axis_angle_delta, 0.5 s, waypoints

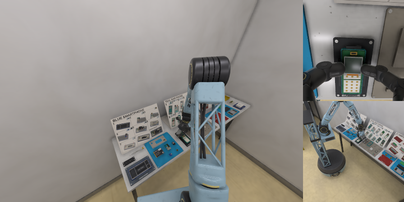R 577 -193 846, 2 -3 -100, 37 -93 3, 28, tips 0 -28 158, 30 122 160, 0 24 160, -30 117 164. Base. Camera 28 189 1635, 82 -13 -56, -16 -99 0

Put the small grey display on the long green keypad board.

position: 0.0 0.0 -0.4; rotation: 0.99 -0.17 0.02 0.5; gripper: 2.5; thumb: 0.0 0.1 -0.1; index: 0.0 0.0 0.0; middle: 0.0 -0.2 -0.1; ring: 0.0 0.6 -0.5
base: 0.0 0.0 0.0
